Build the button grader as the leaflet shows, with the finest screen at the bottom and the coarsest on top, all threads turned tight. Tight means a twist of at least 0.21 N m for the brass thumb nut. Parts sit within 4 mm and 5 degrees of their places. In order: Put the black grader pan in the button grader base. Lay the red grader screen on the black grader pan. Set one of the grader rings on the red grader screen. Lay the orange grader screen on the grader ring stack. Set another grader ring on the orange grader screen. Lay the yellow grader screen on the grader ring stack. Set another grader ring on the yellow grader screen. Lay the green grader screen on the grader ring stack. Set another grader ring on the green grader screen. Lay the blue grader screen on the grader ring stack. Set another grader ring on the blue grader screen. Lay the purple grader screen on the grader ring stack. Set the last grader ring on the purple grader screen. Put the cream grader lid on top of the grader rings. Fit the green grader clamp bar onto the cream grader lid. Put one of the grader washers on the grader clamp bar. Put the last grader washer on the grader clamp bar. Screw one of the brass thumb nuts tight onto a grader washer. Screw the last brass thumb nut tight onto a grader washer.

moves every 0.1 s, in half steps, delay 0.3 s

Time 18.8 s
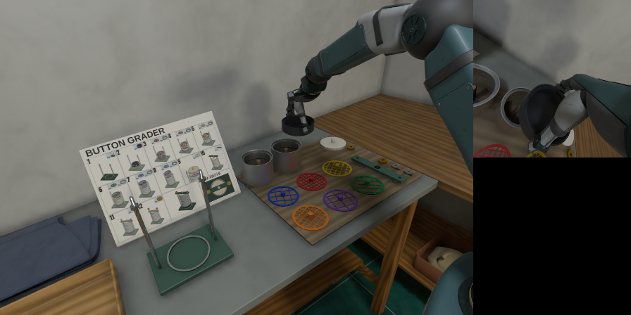C531 R538600462500600501475499597096t515483620i521607623m504603625e569517355

R418464417500482500500
R418466417498482501500
R416466418498480501500
R416468418498480501500
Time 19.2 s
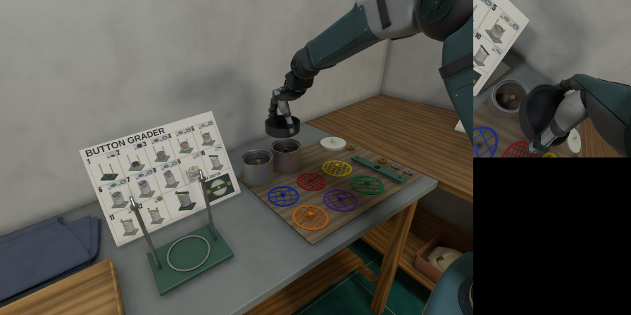C531 R522592446500600501463499593096t515482620i521606623m504603626e566509343

R418468417500478500500t498509502
R418470417500478500500
R416470418498478501500
R415472416497478499500
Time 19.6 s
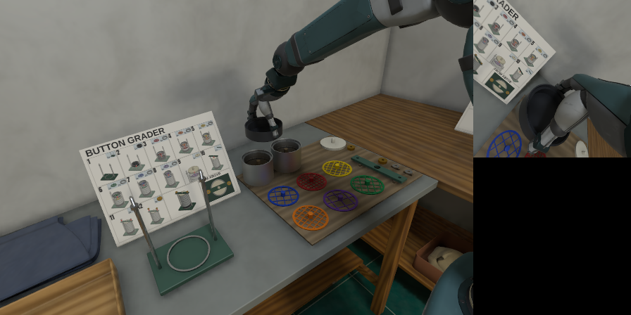C531 R506585429500600501451499587096t515482620i521606623m504603626e565504333

R415472416498478501500
R417474415498478501500
R416478413498478501500
R414480414500478500500
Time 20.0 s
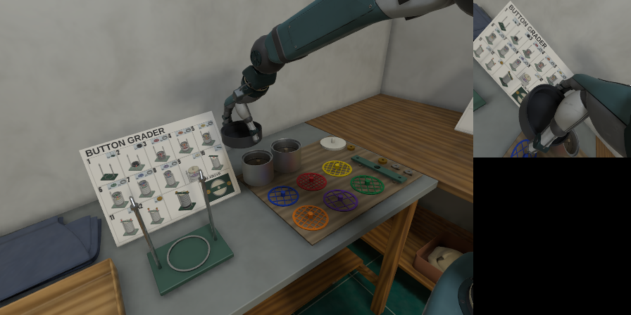C531 R490579412500600500438500578096t515482620i521606624m504603626e563501325

R414484414500478500500
R416490413500478500500
R415500411500478500500
R419510414500478500500
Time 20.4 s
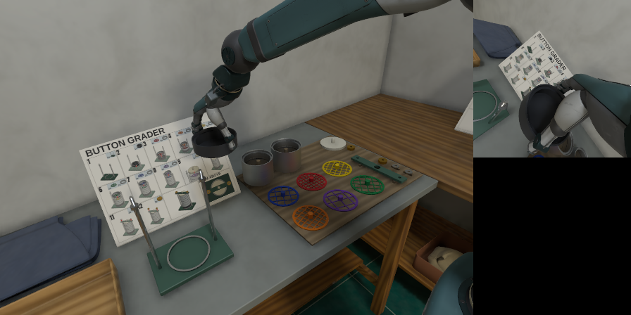C531 R473574395500600500426500567096t515482620i521606624m504603626e560501320

R431528426500482500500
R446544445499488503500
R469564466499494503500
R486582484
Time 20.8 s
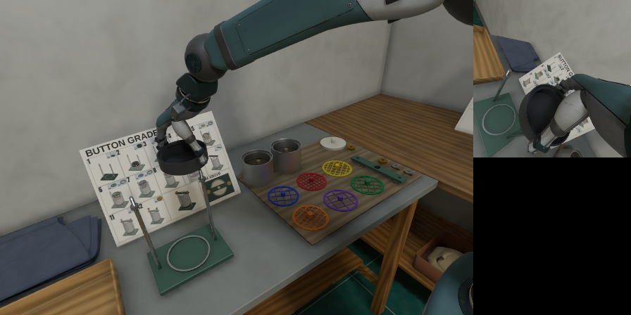C531 R456574378501600500416500554096t515482620i521606624m504603626e554502318

R497602493500498500500
R498612496
R499616498
R500616500
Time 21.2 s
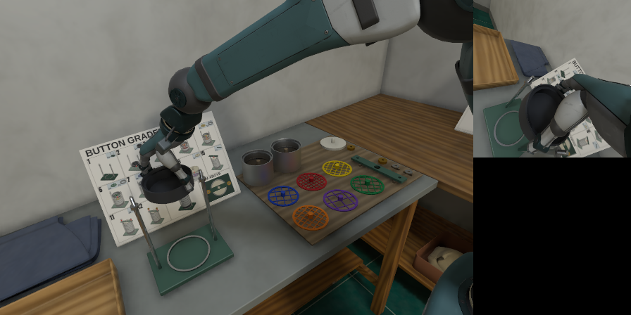C531 R449587370500600500413500549096t515482620i521606624m504603626e549504318

R501612502
R503604501
R502580499
R502556499
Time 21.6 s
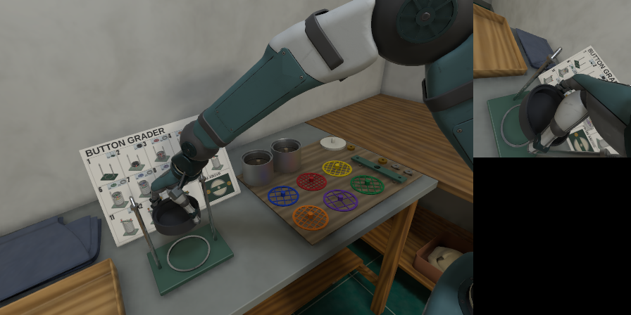C531 R448610370500600500413500548096t515482620i521606624m504603626e540510323

R500528500
R500510500
Rt499509502i499484504m500488501
hold
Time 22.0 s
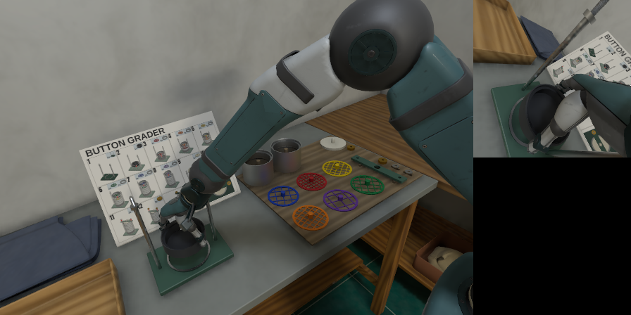C531 R449628370500600500413500549096t515482620i521606624m504603626e533517327

hold
hold
R500504500
R500508500
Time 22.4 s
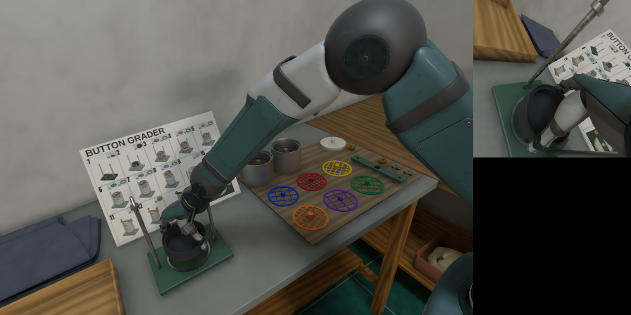C531 R449629370500600500413500549096t516482620i521606624m504603626e533517327

R500510500
R501508497
R501510497
R500510500
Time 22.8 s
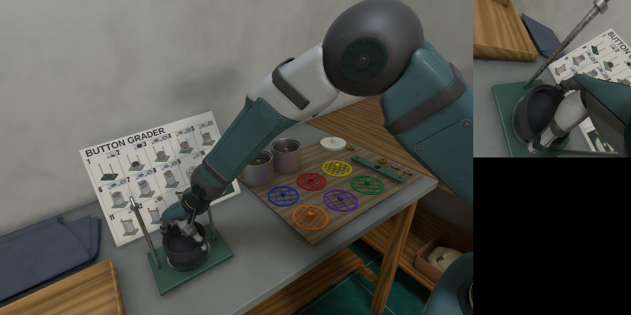C531 R449631370500600500413500548096t516482620i521606624m504603626e532518327

R500510500
R500510500
R500510500
R500510500
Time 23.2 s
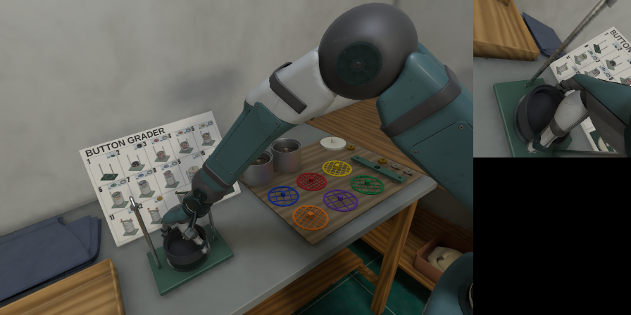C531 R449633369500600500413500548096t516482620i521606624m504603626e531519328

R500510500
R500510500
R500508500
R501508502
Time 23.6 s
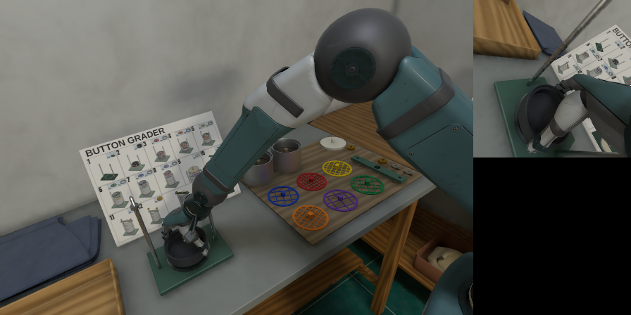C531 R449635369500600500413500548096t516482620i521606624m504603626e530520328

R502510499
R500510500
R500506500
hold
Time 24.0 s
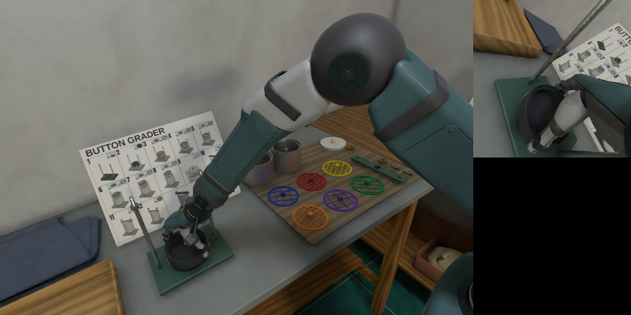C531 R449637369500600500413500548096t516482620i521606624m504603626e530521329

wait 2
Rt497505501i500492502m501494500
Rt500499500i500499500m500499500
Rt500498499i500502499m500502500
Rt500496498i500504498m500504500
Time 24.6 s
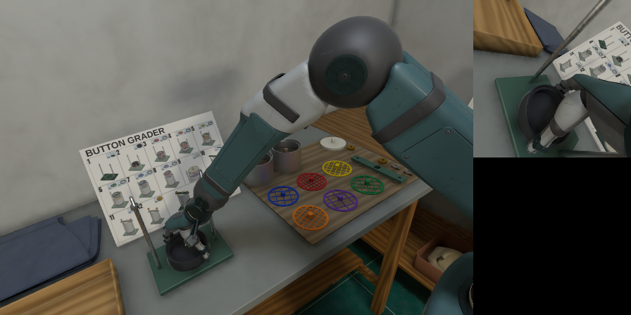C531 R449638369500600500413500548096t516482620i521606624m504603626e529522329

Rt501494495i500509494m500514493
Rt501493495i500509494m500514492
R500500500t499499498i500507496m500509494
Rt499501501
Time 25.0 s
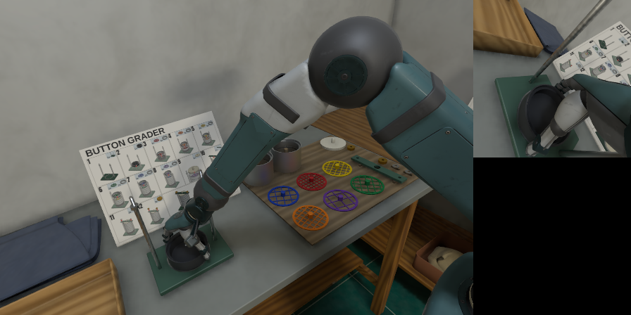C531 R449638369500600500413500548096t516478618i522608622m504605626e529522329

R500488500
R500468500
R500440500
R502414499
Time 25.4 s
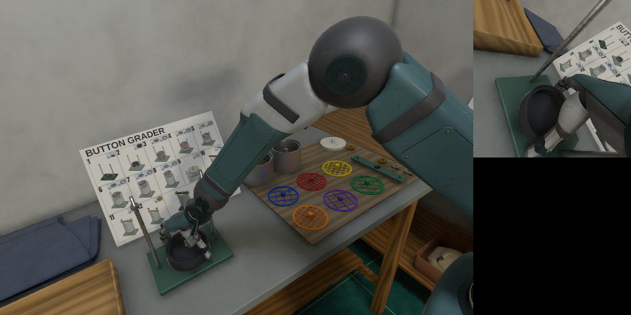C531 R449638369500600500413500548096t515475615i522617617m504618618e529522329

R503398501t500509505i499489507m500489507
R506390504500502500500t500513506
R514390511500504500500i500486507m500488506
R526396519499506498500t500511504i500485503m500488502
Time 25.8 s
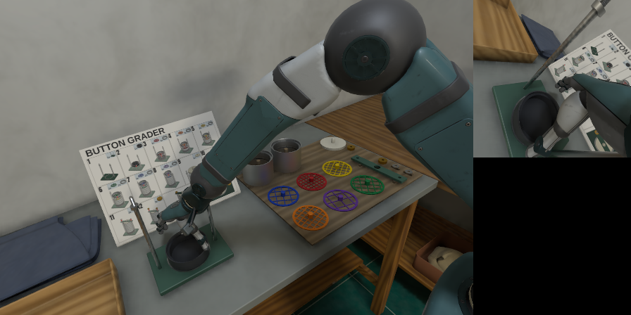C531 R449627369500600500413500548096t515476617i522617617m504618618e534516326

R539414528499508498500t500508502i500488501m500488500
R552438536500510500500t500506502i500488500m500489500
R565466545500514500500t500505501i500489500m500488500
R581490555500518500500t500508500i500487500m500488500
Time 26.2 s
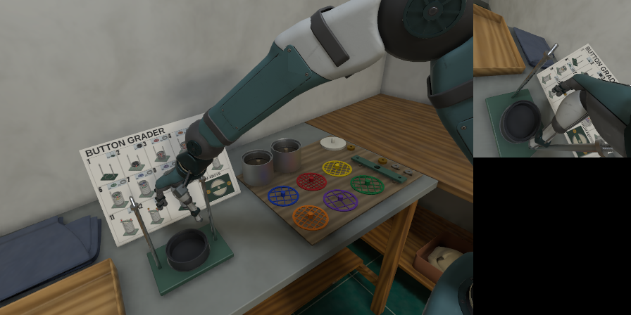C531 R452605371500600500414500551096t515489623i521601626m504603626e544508322

R591504564499520498500t500511500i500488500m500488500
R594508567499522498500t500510500i500488500m500488500
R594510567500522500500t500510500i500488500m500488500
R594510567502522499500t500510500i500495500m500489500
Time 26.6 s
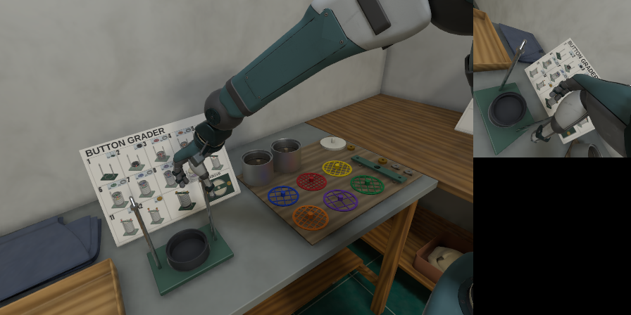C531 R464596380500600500419500559075t515497625i521585626m504588625e554503320

R595510568502522499500t500510500i500495500m500495500
R597510568499524498500t500510500m500496500
R597510568499524498500t500511500
R597512568500524500500t500503499i500496499m500497499
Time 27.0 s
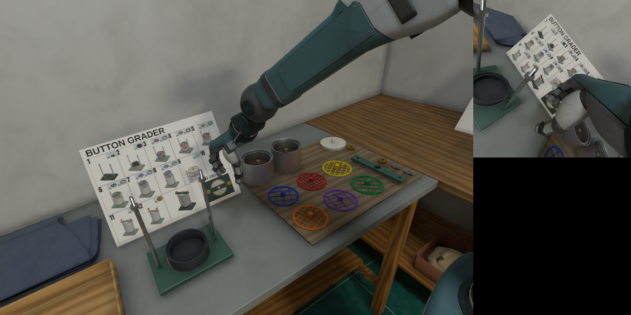C531 R483598393500600500429500571047t515510625i521572625m504573625e561501322

R597512568502524499500t500504500i501500500m500499500
R597514568502524499500t500505499i500497500m500498500
R597516568500524500500t501512498i500494499m500497499
R597518568500524500500t500501500i500501500m500501500
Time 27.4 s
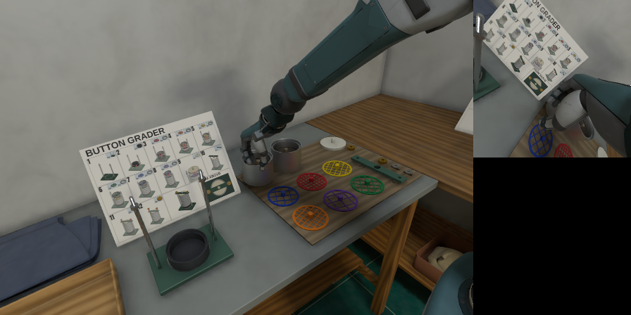C531 R502600406500600500443500582033t515522625i521569625m504569625e565500324

R596522566501522497500
R595526564501520497500
R593532563502520499500
R588540558500520500500
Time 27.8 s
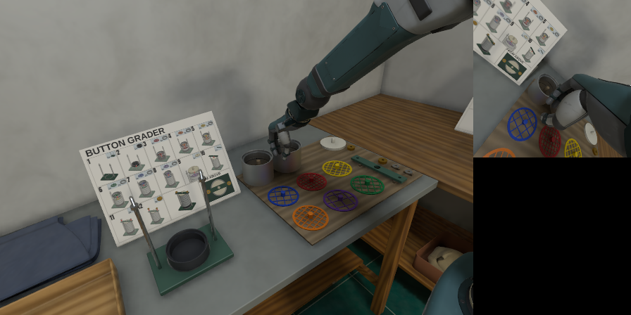C531 R521603420499600500458500591022t516529623i521564625m504567625e569501329

R573548548500516500500
R550554532500510500500
R525564517502506499500
R512576508
